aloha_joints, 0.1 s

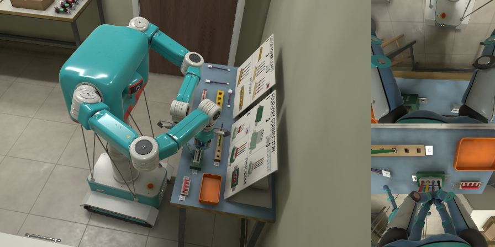R joints 79 47 -63 93 -90 98 12, 480 -181 122, -8 -1 -100, -64 -77 6, 0, tips 0 -6 122, 7 0 123, 0 7 123, -6 0 123. L joints 80 4 -75 81 -107 86 -127, 365 -100 9, 2 -3 -100, -78 63 -3, 126, tips 0 105 99, 104 0 100, 0 -104 100, -104 0 100. Torso joints 375. Base. Camera 597 -986 1136, -15 66 -73, 97 26 3
[1.400, 0.065, -1.314, 1.412, -1.865, 1.504, -2.221, 1.00, 0.000, 0.105, 0.099, 0.104, 0.000, 0.100, 0.000, -0.104, 0.100, -0.104, 0.000, 0.100, 1.378, 0.816, -1.103, 1.621, -1.562, 1.706, 0.201, 0.00, 0.000, -0.006, 0.122, 0.007, 0.000, 0.123, 0.000, 0.007, 0.123, -0.006, 0.000, 0.123, 0.375, 0.000, 0.000, 0.000]

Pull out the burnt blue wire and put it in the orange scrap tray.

[1.401, 0.064, -1.308, 1.386, -1.862, 1.506, -2.220, 1.00, 0.000, 0.105, 0.099, 0.105, 0.000, 0.099, 0.000, -0.115, 0.079, -0.105, 0.000, 0.099, 1.415, 0.816, -1.088, 1.592, -1.533, 1.739, 0.187, 0.00, 0.000, 0.021, 0.099, -0.030, 0.000, 0.085, 0.000, -0.030, 0.085, 0.031, 0.000, 0.084, 0.375, 0.000, 0.000, 0.000]
